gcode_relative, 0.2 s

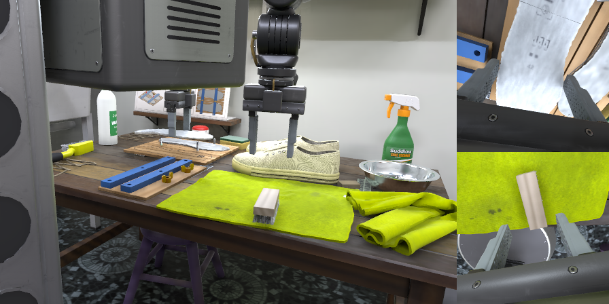R 367 -68 135, 0 0 -100, 43 -90 0, 60. L 543 376 86, 0 0 -100, 94 35 0, 86. Base. Camera -210 -432 291, 75 61 -24, 64 -77 4

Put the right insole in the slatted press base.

T2 G91 G1 X-2.6 Y-1.3 Z-24.8 A0.0 B0.0 C-0.5 S76.1
